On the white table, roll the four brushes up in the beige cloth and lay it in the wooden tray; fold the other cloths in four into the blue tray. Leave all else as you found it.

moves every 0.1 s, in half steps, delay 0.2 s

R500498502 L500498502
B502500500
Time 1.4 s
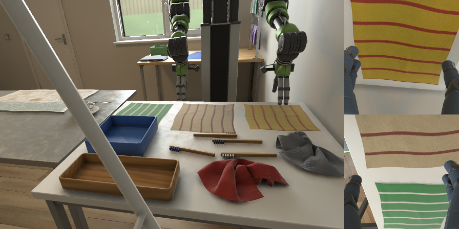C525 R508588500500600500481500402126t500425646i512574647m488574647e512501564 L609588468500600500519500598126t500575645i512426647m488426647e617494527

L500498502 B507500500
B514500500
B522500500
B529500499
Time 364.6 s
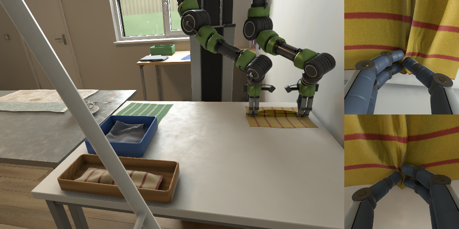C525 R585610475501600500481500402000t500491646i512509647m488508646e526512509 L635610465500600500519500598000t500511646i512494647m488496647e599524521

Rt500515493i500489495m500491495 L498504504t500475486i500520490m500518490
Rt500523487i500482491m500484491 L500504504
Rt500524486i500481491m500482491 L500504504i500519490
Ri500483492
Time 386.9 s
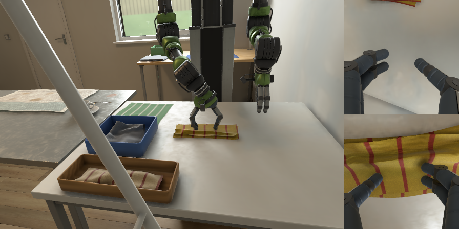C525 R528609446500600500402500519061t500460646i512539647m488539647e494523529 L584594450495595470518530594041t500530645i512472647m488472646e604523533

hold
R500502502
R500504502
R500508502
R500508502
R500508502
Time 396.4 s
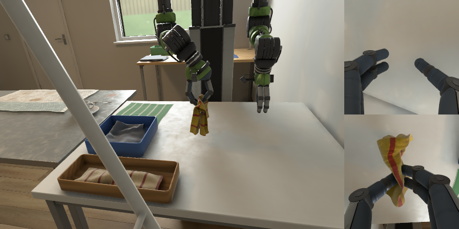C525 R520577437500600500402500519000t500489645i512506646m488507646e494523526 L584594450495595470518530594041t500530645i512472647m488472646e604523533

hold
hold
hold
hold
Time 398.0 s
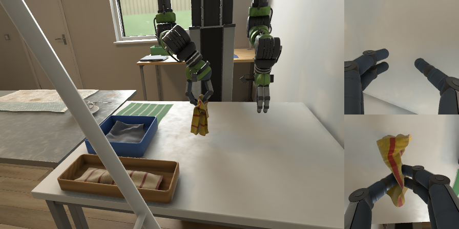C525 R520577437500600500402500519000t500489645i512506646m488507646e494523526 L584594450495595470518530594041t500530645i512472647m488472646e604523533

R465500491
R461502490
R459502492500498500500
R455504492
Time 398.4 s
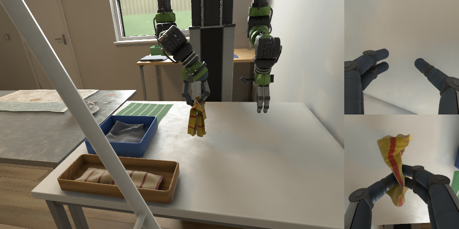C525 R516578435500600500402500519000t500489645i512506646m488507646e493523524 L584594450495595470518530594041t500530645i512472647m488472646e604523533

R453504490
R449504489
R447504489
R444504493
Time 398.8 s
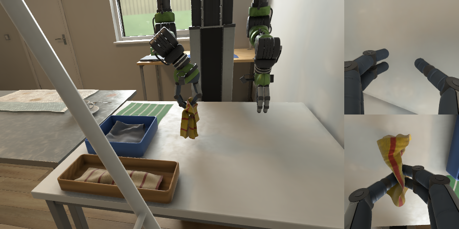C525 R508579433500600500402500518000t500489645i512506646m488507646e492522522 L584594450495595470518530594041t500530645i512472647m488472646e604523533

R442506495
R440506496
R440506496
R438506500
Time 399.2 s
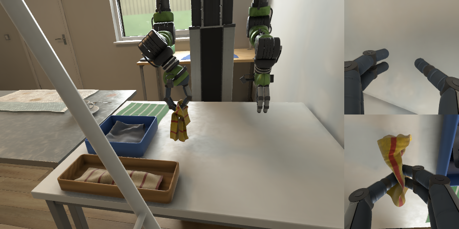C525 R498580432500600500402500518000t500489645i512506646m488507646e490522520 L584594450495595470518530594041t500530645i512472647m488472646e604523533

R438506502
R437508506
R437510508
R435510510
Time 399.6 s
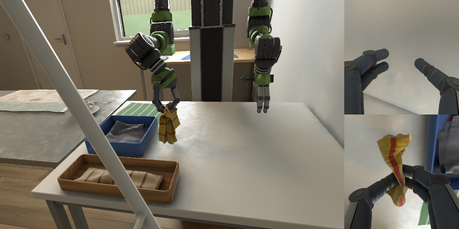C525 R488581431500600500402500518000t500489645i512506646m488507646e487521519 L584594450495595470518530594041t500530645i512472647m488472646e604523533

R435512510
R435512510
R435512510
R435514512
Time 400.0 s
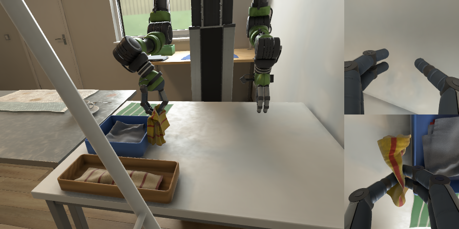C525 R476583433500600500402500518000t500489645i512506646m488507646e485521518 L584594450495595470518530594041t500530645i512472647m488472646e604523533

R437514512
R439516512
R441516513
R443520513
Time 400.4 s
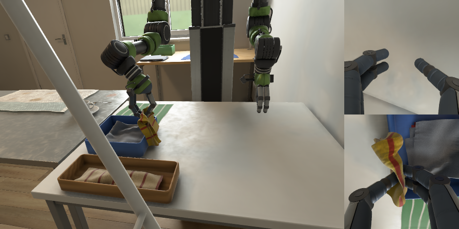C525 R465586434500600500402500518000t500489645i512506646m488507646e481520516 L584594450495595470518530594041t500530645i512472647m488472646e604523533

R445522513
R449524511
R451522509
R455524510
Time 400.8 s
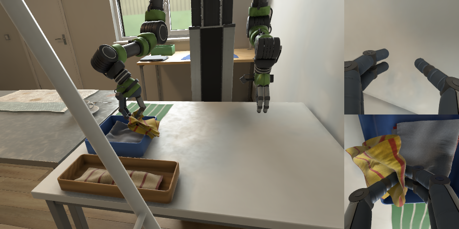C525 R455589436500600500402500518000t500489645i512506646m488507646e478519514 L584594450495595470518530594041t500530645i512472647m488472646e604523533

R457524510
R461524508
R465524509500500500500
R467524507
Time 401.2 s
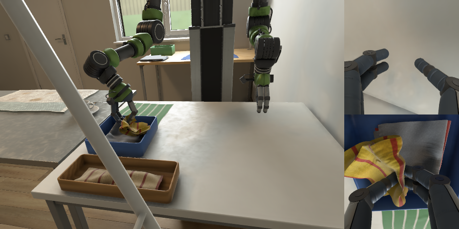C525 R447594438500600500402500518000t500489645i512506646m488507646e474518512 L584594450495595470518530594041t500530645i512472647m488472646e604523533

R471522507
R475522508
R479518506
hold
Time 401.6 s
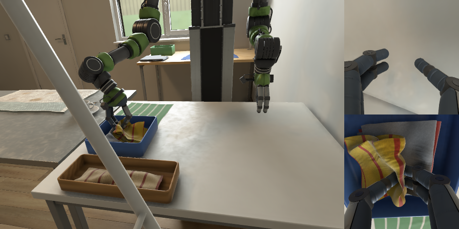C525 R442598439500600500402500518000t500489645i512506646m488507646e471516509 L584594450495595470518530594041t500530645i512472647m488472646e604523533

R494504503
hold
hold
hold
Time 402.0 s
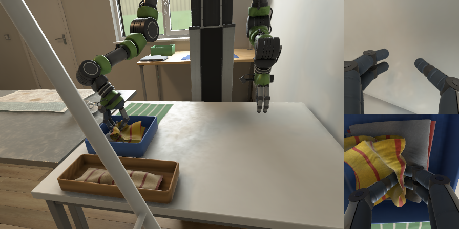C525 R439600439500600500402500518000t500489645i512506646m488507646e469515508 L584594450495595470518530594041t500530645i512472647m488472646e604523533

hold
hold
R498498502497500490500
R496496502496500480500
R492496501493500469500
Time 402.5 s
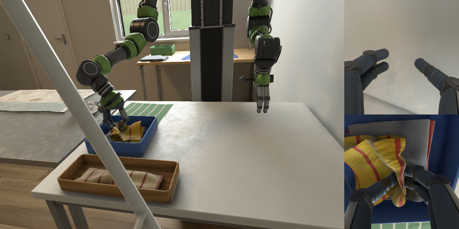C525 R439600439501600500402501518000t500489645i512506646m488507646e469515508 L584594450495595470518530594041t500530645i512472647m488472646e604523533

R492496503493500465500
R490496503493502465500
R492494503495502469500t500524487i500483491m500481490
R496494502496502480500t500515492i500491495m500489494
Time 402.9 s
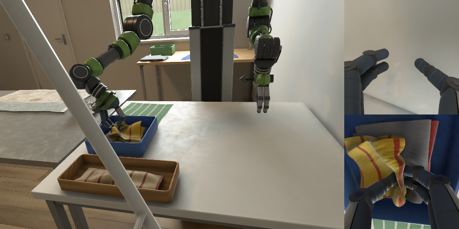C525 R438600439520598496404521518000t500489645i512506646m488507646e461510503 L584594450495595470518530594041t500530645i512472647m488472646e604523533

R500494502t500498499i500507500m500506499
R504494502t500485501i500519501m500518500
Rt500482501i500520501m500519500
R506494503m500515501
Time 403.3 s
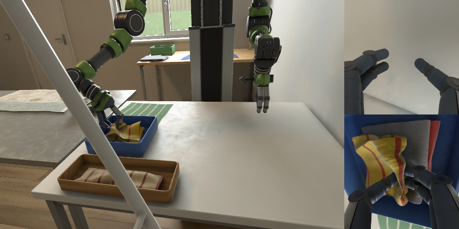C525 R438599439529596494406530518009t500486644i512512646m488512646e455507500 L584594450495595470518530594041t500530645i512472647m488472646e604523533

R504494502t500494500i500506500m500506500
R500490502502500504500
R496482502501500510500
R492474503502500516500
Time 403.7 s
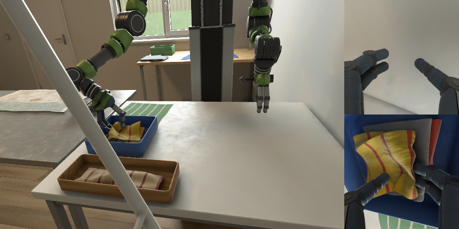C525 R438598439528596494406529518036t500473645i512526647m488526646e457508501 L584594450495595470518530594041t500530645i512472647m488472646e604523533

R491468505504500520500
R493462505504500522500
R496460504504500524500
R497460506504500524500
